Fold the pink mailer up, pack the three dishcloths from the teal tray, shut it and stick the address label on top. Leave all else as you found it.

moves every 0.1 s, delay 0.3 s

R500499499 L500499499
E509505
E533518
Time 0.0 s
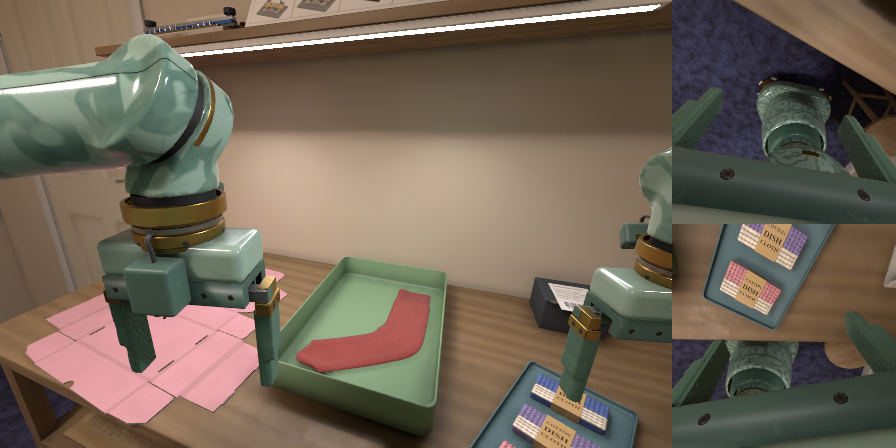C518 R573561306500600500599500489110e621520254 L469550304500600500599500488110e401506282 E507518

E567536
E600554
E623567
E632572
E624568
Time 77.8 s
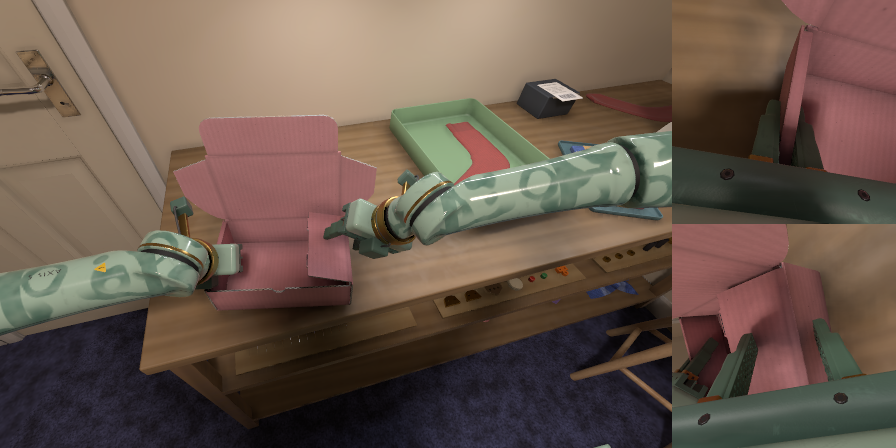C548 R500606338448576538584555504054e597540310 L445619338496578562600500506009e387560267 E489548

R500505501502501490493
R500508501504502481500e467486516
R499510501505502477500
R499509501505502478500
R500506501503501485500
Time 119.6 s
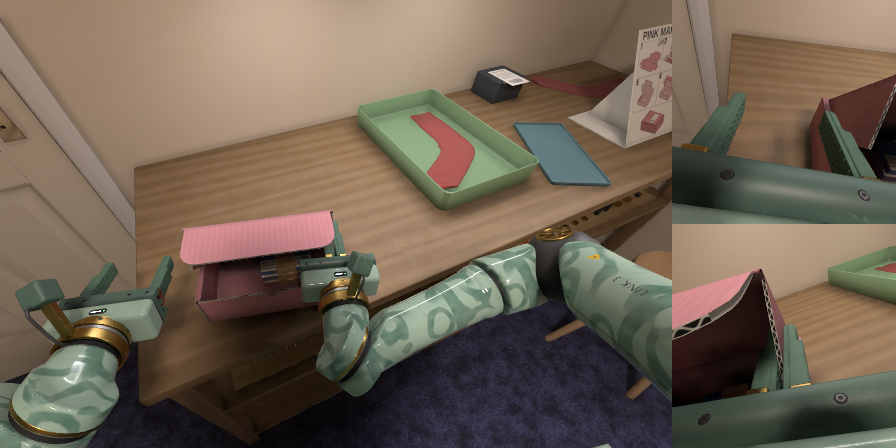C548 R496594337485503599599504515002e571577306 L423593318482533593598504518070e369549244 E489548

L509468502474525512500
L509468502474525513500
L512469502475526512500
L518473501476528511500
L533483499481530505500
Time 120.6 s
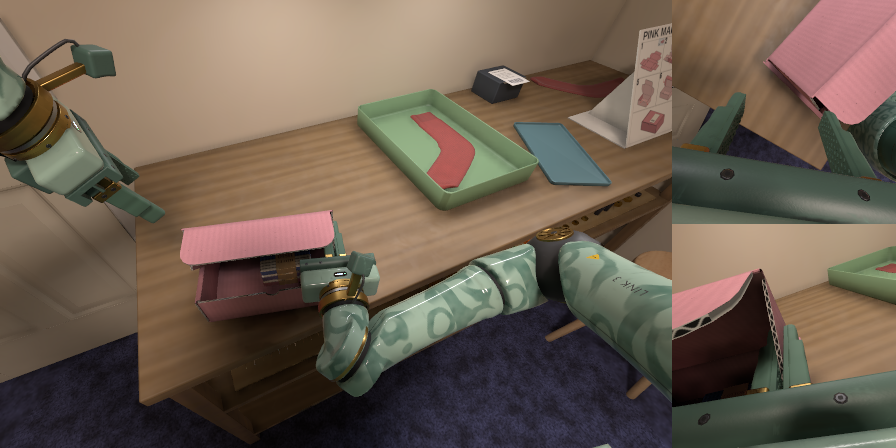C548 R496594337485503599599504515002e571577306 L439566323519593530562512423070e377511256 E489548

L563511501494514494500
L562512504495506497500
L555521504496501499500e541509530
L543533504497499499500e532514522
L526529502
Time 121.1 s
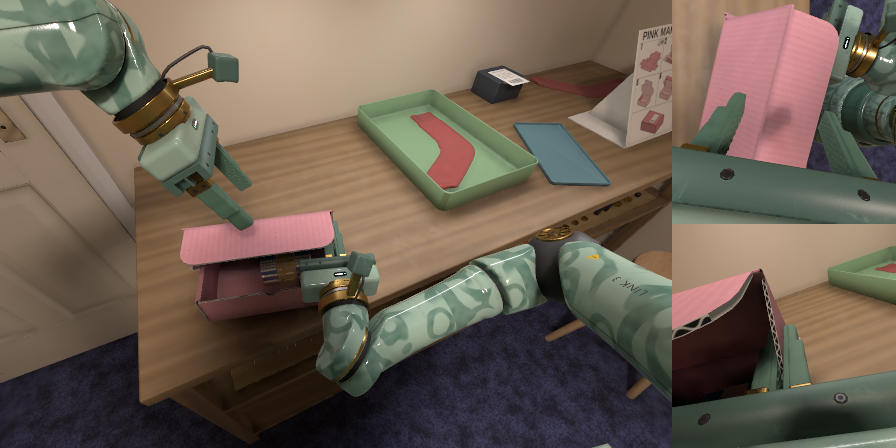C548 R496594337485503599599504515002e571577306 L472569323543590501521492403070e393516276 E489548

L510514501
L501504499500500500500
hold
R499501500499500500524
hold
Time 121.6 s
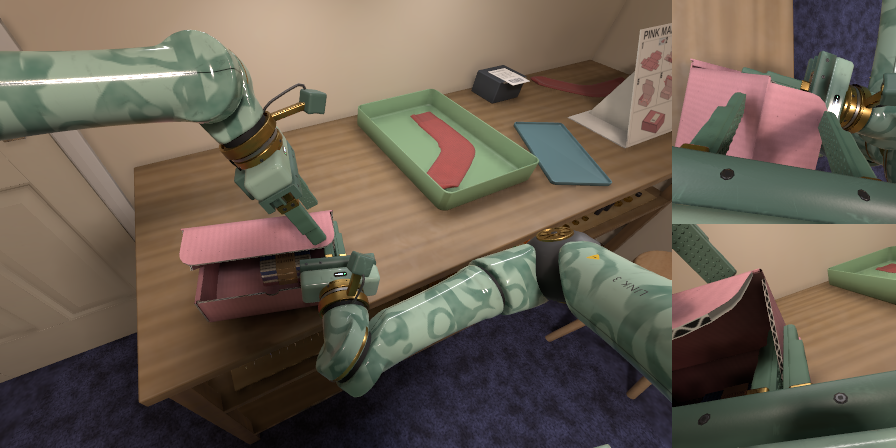C548 R496594337485503599599504515002e571577306 L491579325545589497520486403070e407521286 E489548

hold
hold
R500500499
R503499482e504516488
R506498458e508534472
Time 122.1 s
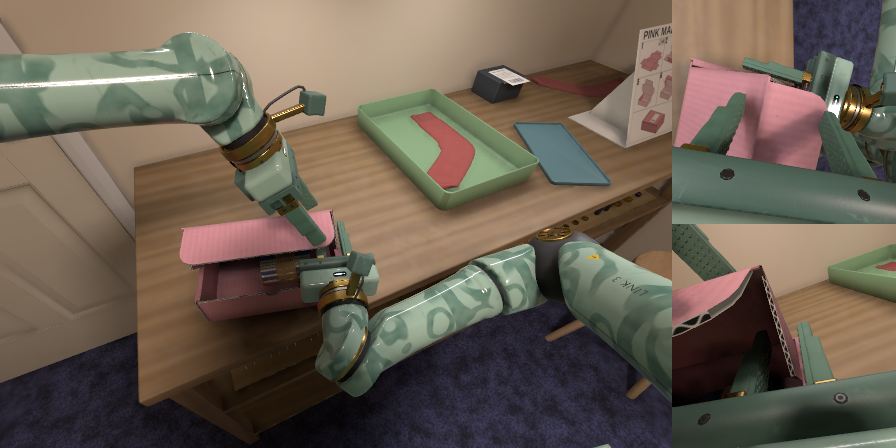C548 R496594337485504599599504515026e571577306 L491580325545589496520486403070e407521286 E489548

R521499457501499499500e521527472
R538501474501498497500e538503484
R539505505492497497500e544478502
R528509532479498497500e539460515
R515511547471498498500e530450520
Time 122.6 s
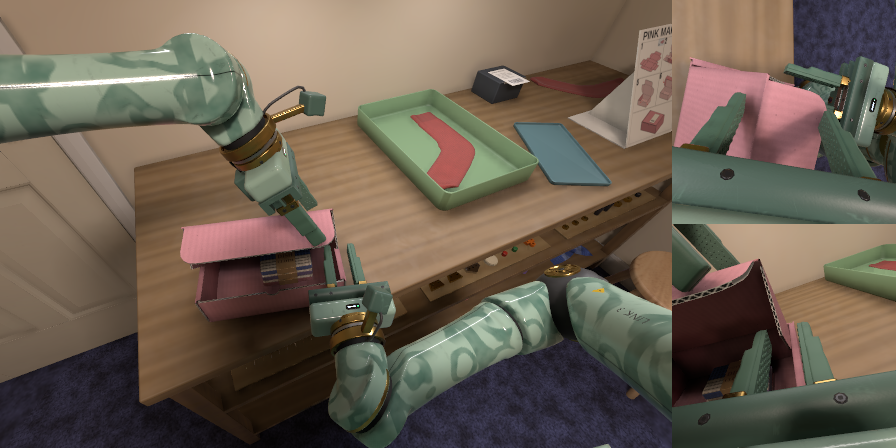C548 R502594324484504599599503516026e576586298 L491580325545589496520486403070e408521287 E489548

R506511549467498500500e522446520
R501511543465496504500
R497511535465492509500
R495510529467490513500
R494509526469489515500
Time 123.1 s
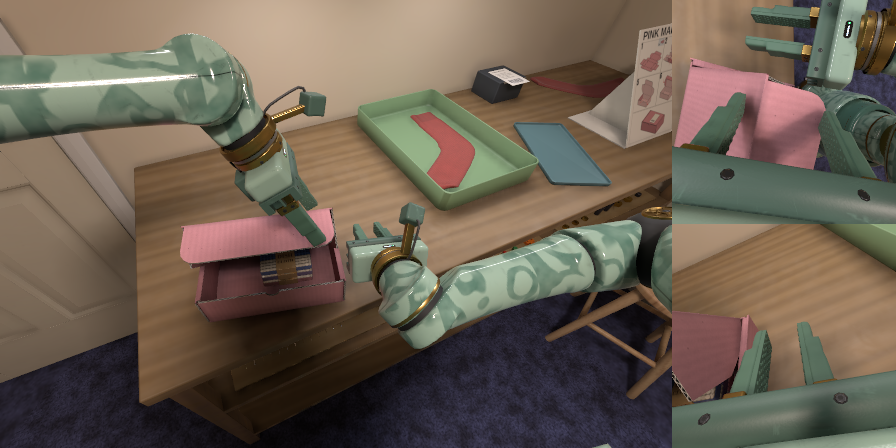C548 R512600343479546586598508519026e594566304 L491580325545589496520486403070e407521286 E489548

R494508523471489515500
R495507520474490514500
R493507519477491513500e490497507
R488509518477491513500e480517508
R482511514476490515500e469532509
